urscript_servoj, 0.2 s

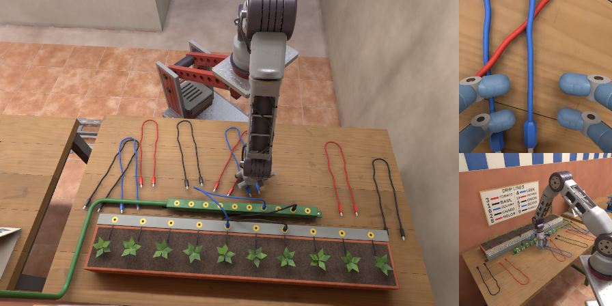R joints 48 47 106 5 44 -116, 594 -339 13, -15 25 -96, 45 88 16, 40, tips 18 -29 131, 18 28 130, -18 28 131, -18 -28 130. Torso joints 450. Base. Camera 810 -716 939, -33 36 -87, 72 69 1
servoj([0.8304, 0.8201, 1.8459, 0.0916, 0.7673, -2.0185])
rq_move(173)
set_thumb([0.018, -0.029, 0.131])
set_index([0.018, 0.028, 0.130])
set_middle([-0.018, 0.028, 0.131])
set_ring([-0.018, -0.028, 0.130])
set_torso([0.450])
set_base([0.000, 0.000, 0.0000])

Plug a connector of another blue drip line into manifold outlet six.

servoj([0.8394, 0.8265, 1.8404, 0.0869, 0.7645, -2.0232])
set_thumb([0.018, -0.028, 0.130])
set_middle([-0.018, 0.028, 0.130])
